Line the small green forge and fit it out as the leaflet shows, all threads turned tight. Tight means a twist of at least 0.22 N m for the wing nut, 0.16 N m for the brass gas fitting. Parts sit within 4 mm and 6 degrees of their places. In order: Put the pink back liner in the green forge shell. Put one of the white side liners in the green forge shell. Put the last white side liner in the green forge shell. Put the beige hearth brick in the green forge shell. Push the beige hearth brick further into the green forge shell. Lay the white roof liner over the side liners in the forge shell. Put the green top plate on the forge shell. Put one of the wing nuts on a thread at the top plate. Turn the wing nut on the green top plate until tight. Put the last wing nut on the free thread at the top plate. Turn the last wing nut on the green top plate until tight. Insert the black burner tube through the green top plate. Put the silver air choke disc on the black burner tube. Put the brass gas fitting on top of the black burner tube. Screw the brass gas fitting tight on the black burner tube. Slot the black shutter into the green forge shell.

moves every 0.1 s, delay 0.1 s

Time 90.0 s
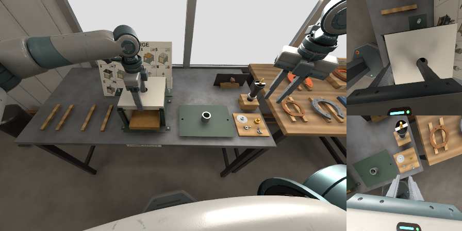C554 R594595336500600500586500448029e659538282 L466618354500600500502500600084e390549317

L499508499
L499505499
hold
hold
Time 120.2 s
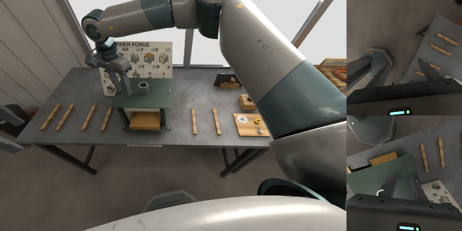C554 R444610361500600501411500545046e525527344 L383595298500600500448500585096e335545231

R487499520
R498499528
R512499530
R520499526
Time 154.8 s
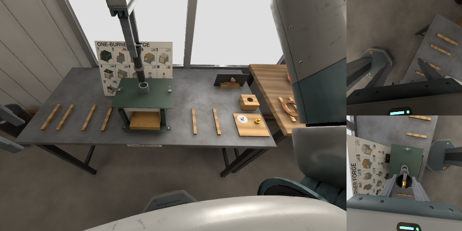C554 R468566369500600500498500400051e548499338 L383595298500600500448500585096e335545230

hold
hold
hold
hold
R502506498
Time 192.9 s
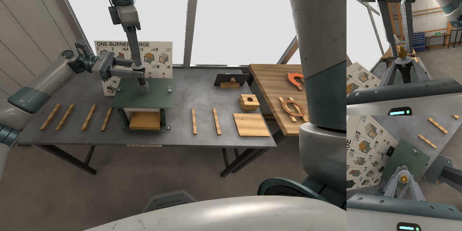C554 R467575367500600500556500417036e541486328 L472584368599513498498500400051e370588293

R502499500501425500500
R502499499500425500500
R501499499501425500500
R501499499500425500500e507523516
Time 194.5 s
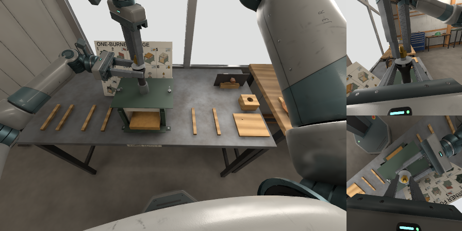C554 R467575367499600501417499555036e550513344 L472584367599514498498500400051e369588293

R501500499500428499500
R501499499500428500500e498514505
R501499499500428500500
R501499499501429500500
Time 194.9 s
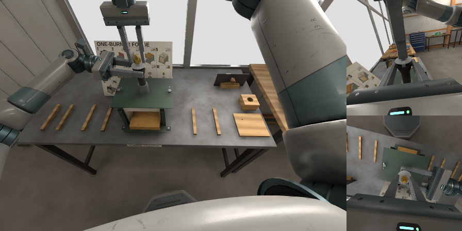C554 R467575367500600500403500474036e550517346 L472585367599514498498500400051e370588292

R501499499501445500500
R501500499500467500500
hold
hold
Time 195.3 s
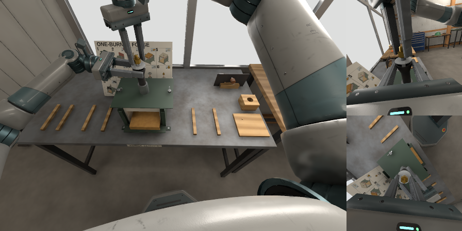C554 R468575368500600500427500431036e549520347 L472585367599514498498500400051e370588293

hold
hold
R501499499501524500464
R501499499500547500500e499492497
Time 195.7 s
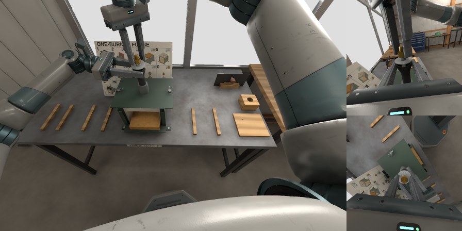C554 R467575367500600500424500435026e549520347 L472585368599514498498500400052e370588293

R501499499500565500500
R501499499500570500500
R501499499500572500500
R502499499500572500500
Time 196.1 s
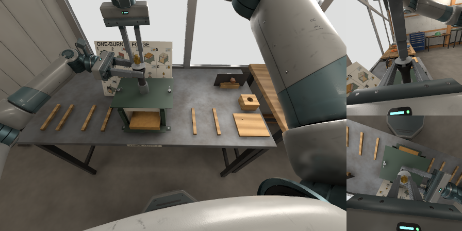C554 R467575367500600500400500508026e549516345 L472584368599514498498500400051e370588293

R502499499500573500500e499487495
R502499499500574501500
R502499499500575500500
R502499499500576500500e496484493
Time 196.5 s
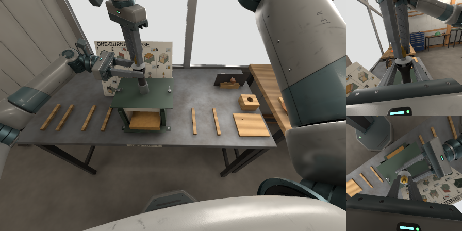C554 R467575368500600500441499581026e550511343 L472585368599514498498500400051e370588293

R502499499500576500500
R502499498500576500500
R502499498500576500500
R502499498500575500500e494484491
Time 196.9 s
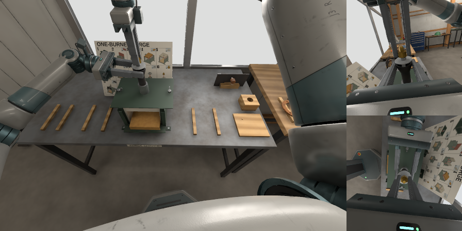C554 R467575368500600501526499597026e549505341 L472585367599514498498500400051e370588293

R502499498499575501500
R501499498499575501500
R501499498499576501500e491481488
R501499498499576500500
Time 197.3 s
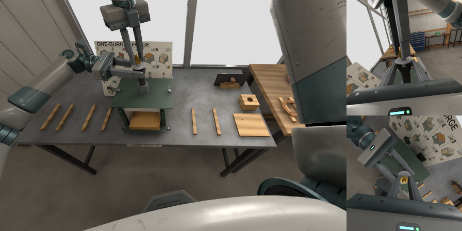C554 R467575368500600501591500542026e547499337 L472584367599514498498500400051e370588293

R501499498499576500500
R501499498500576500500
R501499498500576500500
R501499498500575500500
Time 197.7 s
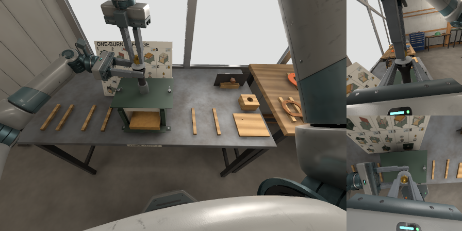C554 R467575368500600500590500455026e544491332 L472584367599514498498500400051e370588293

R501499498500575500500e484481483
R501499498500575500500
R501499498500558500500
R501499499500534500500
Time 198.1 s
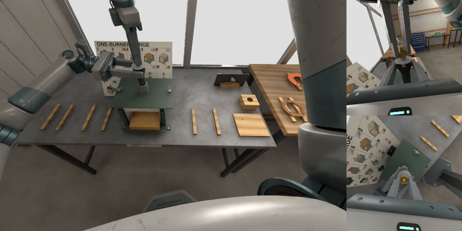C554 R467575368500600501526501404026e539485326 L472585368599513498498500400051e370588293

hold
hold
hold
hold
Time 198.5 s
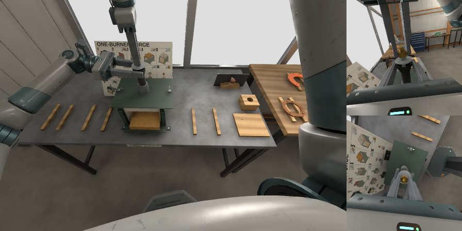C554 R467575368500600500515500401026e538484325 L472585368599513498498500400051e370588293

R501498498500476500510
R501498498500451500500
R502499499500432500500
R502499500500426500500
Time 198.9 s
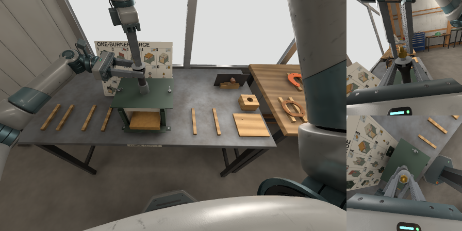C554 R467575367500600500555500417036e541487329 L472585368599514498498500400051e370588293

R502500499500425500500e511523518
R501499499500425500500
R501499499501425500500
R501499500501425500500
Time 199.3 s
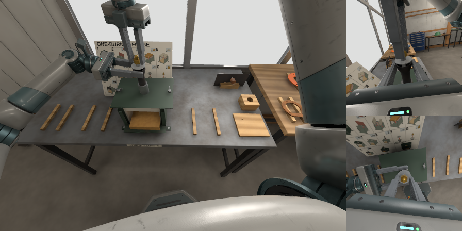C554 R467575367500600500599500490036e545494334 L472585368599514498498500400051e370588293

R501499499501424500500
R502499499500424500500
R502499499500424500500e504522512
R501500499500425500500
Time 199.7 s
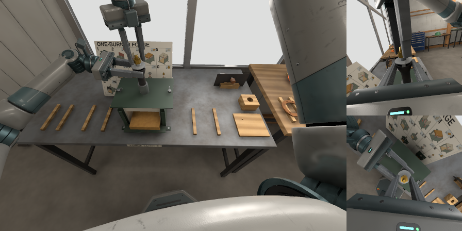C554 R467575367500600500570500571036e548502339 L472584368599514498498500400051e369588293

R501499499500425500500
R501499499500425499500
R501499499501424500500e500518509
R501499499501424500500
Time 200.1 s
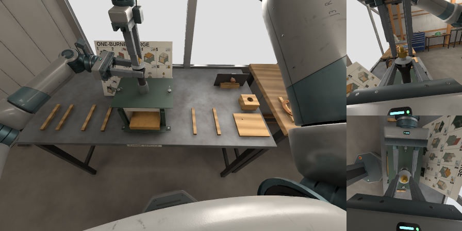C554 R467575367500600500490500599036e549508342 L472584367599514498498500400051e370588293

R502500499500424500500
R501500499500425499500
R501500499500426499500
R501499499500427500500e499514505
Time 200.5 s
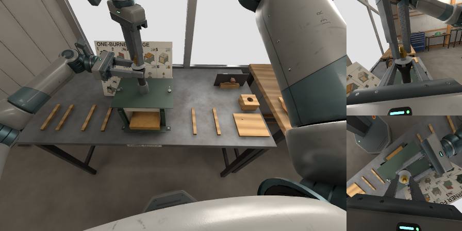C554 R467575368500600500417500555036e549514344 L472584367599514498498500400051e369588293

R501499499500428500500
R501499499500428500500
R501499499501428500500
R501499499501429500500
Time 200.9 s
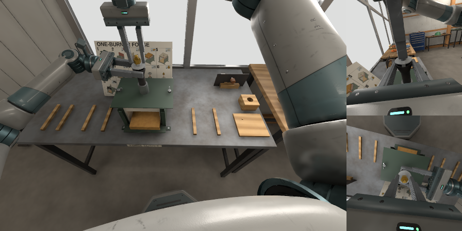C554 R467575368500600500403500474036e549518346 L472585367599514498498500400051e370588293

R502499499501445500500
R501499498500467500500
hold
hold
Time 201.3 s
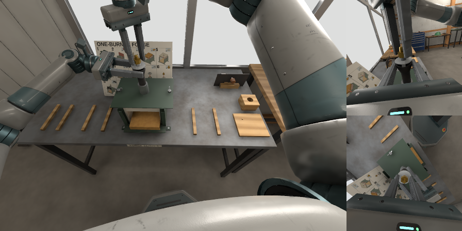C554 R467575367500600500427500431036e550521347 L472585367599514498498500400051e370588293

hold
hold
R501499499500524500464
R501499499500547500500e498491497
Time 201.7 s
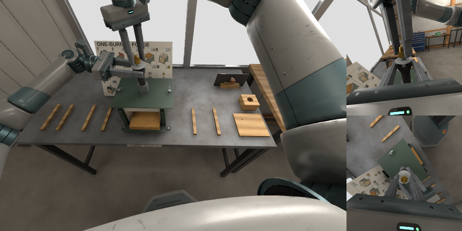C554 R467575367500600500424500435031e549521347 L472585367599514498498500400051e370588293

R501499499500565500500
R501499499500570500500
R501499499500572500500
R501499500500572500500
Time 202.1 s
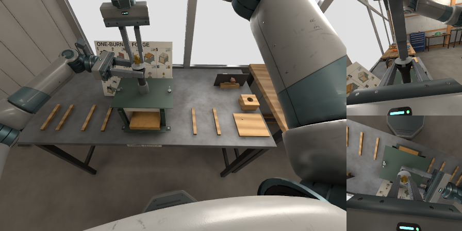C554 R467575367500600500400500508026e549516345 L472584368599514498498500400051e370588293

R502499500500573500500e498487495
R502499500500574500500
R502499499500575500500
R502499499500575500500
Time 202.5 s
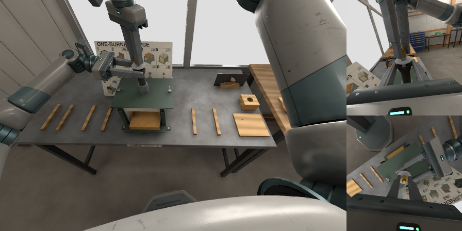C554 R467575368500600500441500581026e549512344 L472585368599514498498500400051e370588293

R502499499500576500500e496485493
R502499499500576500500
R502499499500576500500
R502499499500575500500
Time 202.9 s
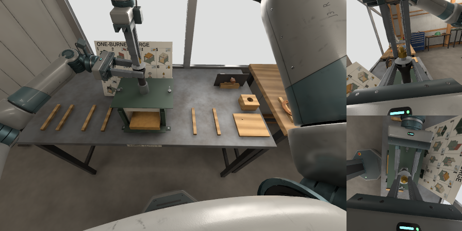C554 R467575368500600501525499597026e549506341 L472585367599514498498500400051e370588293

R502499499500575500500e493483490
R502499499500575500500
R502499498500576500500
R502499498500576500500
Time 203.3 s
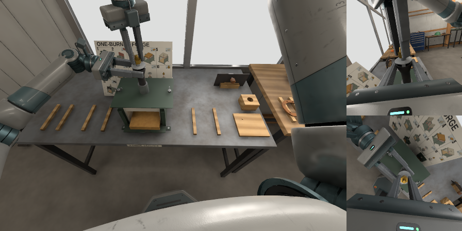C554 R467575368500600501591500542026e547499337 L472584367599514498498500400051e370588293

R502499498500576500500e490481488
R502499498500575500500
R501499498500575500500
R501499498500575500500e486481484
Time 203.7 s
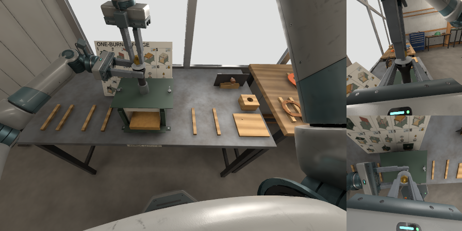C554 R467576368500600500590500456026e544492333 L472585367599514498498500400051e370588293

R501499498500576501500
R501499498500575501500
R501499498500558500500
R501499499500534500500
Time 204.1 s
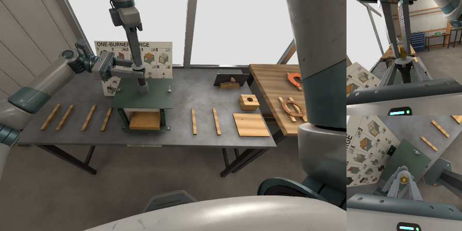C554 R467576368500600500527501404026e540485327 L472585368599514498498500400051e370588293

hold
hold
hold
hold
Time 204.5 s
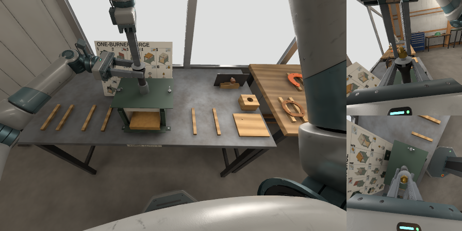C554 R467576368500600500515500401026e539485326 L472585368599513498498500400051e370588293

R501499498500475500510
R501499498500451500500
R501499499500432500500
R502500500500426500500e510523518
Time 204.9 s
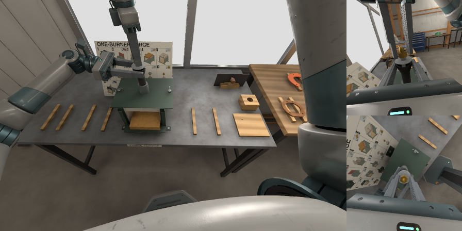C554 R467575367500600500556500417036e542488330 L472585368599514498498500400051e370588293

R502499500500425500500
R501499499500424500500
R501499499501424500500
R501499499501424500500
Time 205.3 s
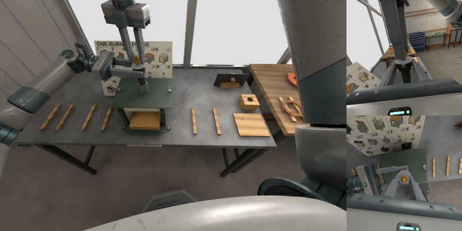C554 R467575368500600500600500491036e546495335 L472584368599514498498500400051e370588293

R501500499500425500500
R501499499500425500500e504522513
R501499499500425500500
R501499499500424500500
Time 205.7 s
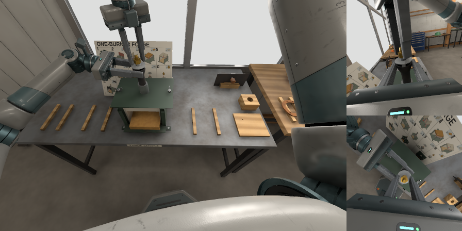C554 R467575368500600500570500571036e548502339 L472584367599514498498500400051e369588293

R501500499500424500500
R502499499500424500500
R502499499500424500500e500517508
R501499499500425500500
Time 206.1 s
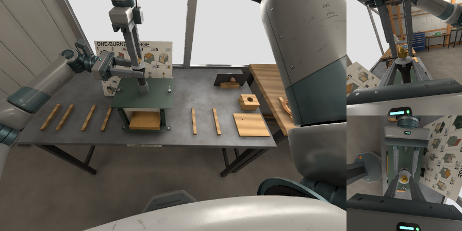C554 R468575367500600500488500599036e549509342 L472584367599514498498500400051e369588293

R501499499501426500500
R501500499501427500500
R501499499501427500500
R501499499500428499500
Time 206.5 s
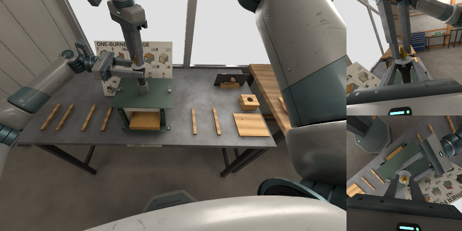C554 R467575368500600501417499556036e550514345 L472584368599514498498500400051e370588293

R501499499500428499500e495515505
R501500499500428499500
R501499499500428500500
R501499499500428500500e499511503
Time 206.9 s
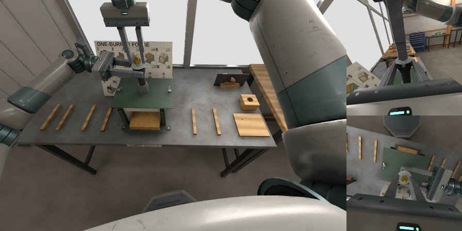C554 R467575368500600500403500475036e549519346 L472584367599514498498500400051e370588293

R501499499500442500500
R501499499501465500500
hold
hold
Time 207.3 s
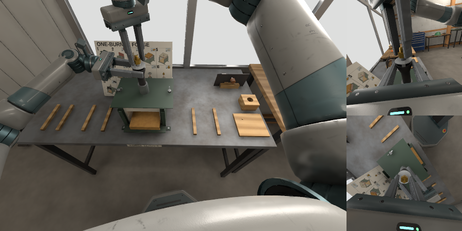C554 R467575368500600500428500430036e549520347 L472584367599514498498500400051e370588293

hold
hold
R502499499500524500464
R502499499500547500500
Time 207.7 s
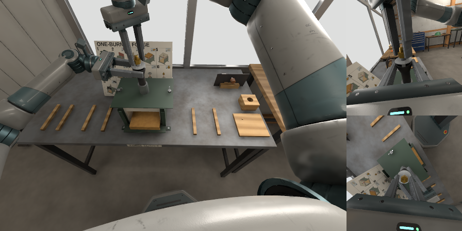C554 R467575368500600501425500434031e549520347 L472584367599514498498500400051e370588293

R501499499500565500500
R501499499500571500500
R501499499500573500500e497489496
R502499499500573500500
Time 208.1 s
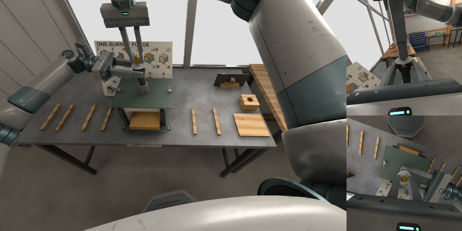C554 R467576368500600501400500507026e549517346 L472585368599514498498500400051e370588293

R502499499500573500500
R502499499500573500500e498488495
R502499499500573500500
R502499499500573500500
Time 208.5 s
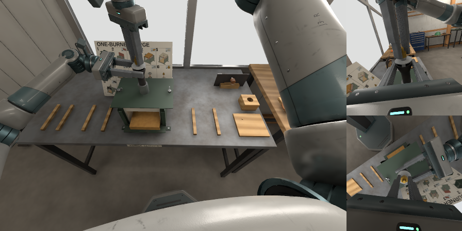C554 R467576368500600500440500580026e549512344 L472585368599514498498500400051e370588293

R502499499500573500500e497485493
R502499499500572500500
R502499499500572500500
R502499499500573500500
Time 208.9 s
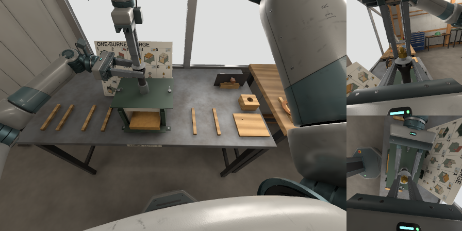C554 R467576368500600500520500598026e549507341 L472585368599514498498500400051e370588293

R502499499500573500500
R502499498500573500500e494483491
R502499498500573500500
R502499498500573500500
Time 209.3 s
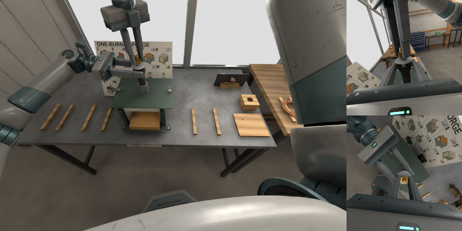C554 R467576368500600500587500549026e548501338 L472585367599514498498500400051e370588293

R502499498500573500500
R501499498500572500500e489482487
R501499498500572500500
R501499498500573500500
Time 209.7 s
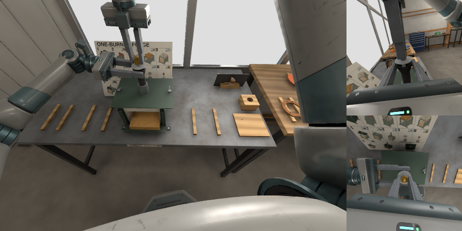C554 R467576368500600500594500467026e545494334 L472585367599514498498500400051e370588293

R501499499500573500500
R502499499500569500500
R502499500500550500500
R502499499
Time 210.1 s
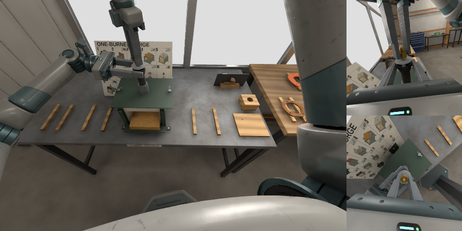C554 R467576368500600500544500410026e542488329 L472584367599514497497500400051e370588293

hold
hold
hold
hold
R501499499500508500500e494499498
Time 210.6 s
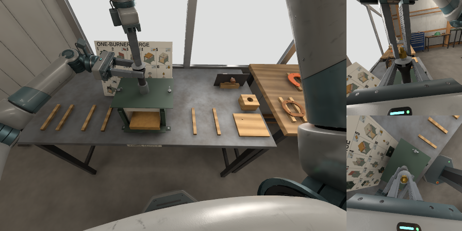C554 R467576368500600500537500407025e541487328 L472584367599514498498500400051e370588293

R501499499500515500500
R501499499500514500500
R501499499500509500500
hold
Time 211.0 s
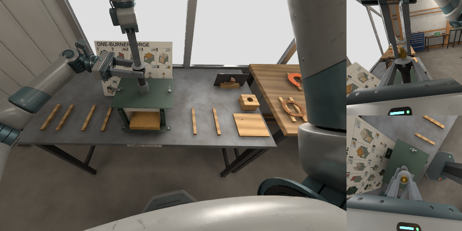C554 R467576368500600500525500403025e540486327 L472585367599513497497500400051e370588293

R502499499
hold
hold
R501499499500501500517 L501499499500499500528
hold
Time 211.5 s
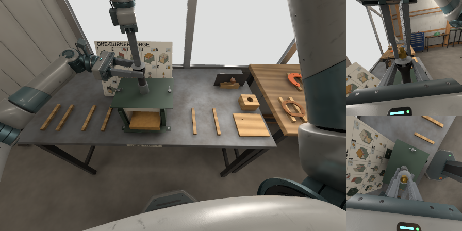C554 R467576368500600500523500403037e540486327 L472585367599514497497500400056e370588293

R501499499
hold
R502494499 L495498500
R502485499 L483497500
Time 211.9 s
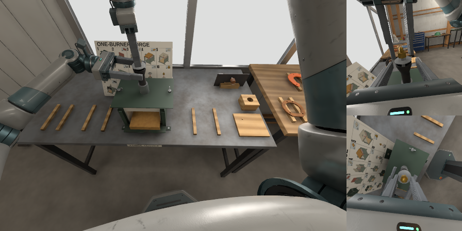C554 R468576368500600500523500403042e540486327 L472585367599514498498500400079e370588293

R501475499 L472495500
R501471498 L465494499
R509473501500493500500 L461493499
R525479508500480500500 L456493500
